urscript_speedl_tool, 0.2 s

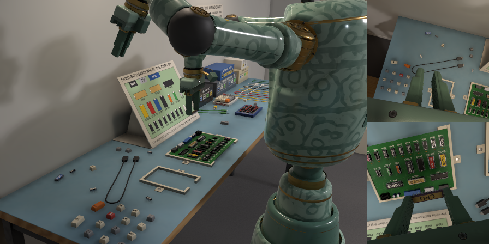R 35 402 1237, 0 100 1, -45 1 -89, 49. L -175 156 984, -43 90 8, 42 12 90, 14. Base. Camera 574, 0 34 94, 100 0 0

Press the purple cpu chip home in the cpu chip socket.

speedl(in_tool([0.000, 0.000, 0.000, 0.00, 0.00, 0.00]), a=5) # right
rq_move(164) # right
speedl(in_tool([0.000, 0.000, 0.000, 0.00, 0.00, 0.00]), a=5) # left
rq_move(222) # left
set_base([0.017, 0.131, -0.07])
